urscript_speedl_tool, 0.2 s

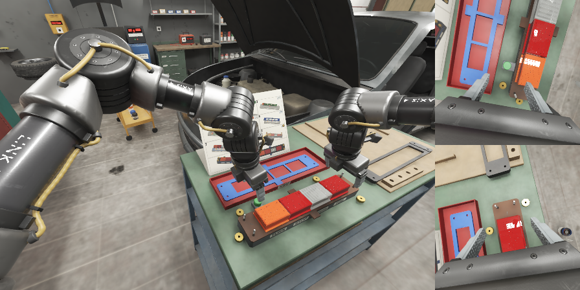R 426 444 447, 40 90 19, 42 1 -91, 96. L 107 432 375, 25 96 11, 42 0 -91, 75. Base. Camera 555, 0 59 81, 100 0 0

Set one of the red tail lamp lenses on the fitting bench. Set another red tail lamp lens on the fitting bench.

speedl(in_tool([-0.049, 0.001, -0.007, -0.02, -0.05, 0.01]), a=5) # right
rq_move(33) # right
speedl(in_tool([0.174, 0.104, 0.075, -0.01, 0.21, 0.04]), a=5) # left
rq_move(82) # left
set_base([0.000, 0.000, 0.00])
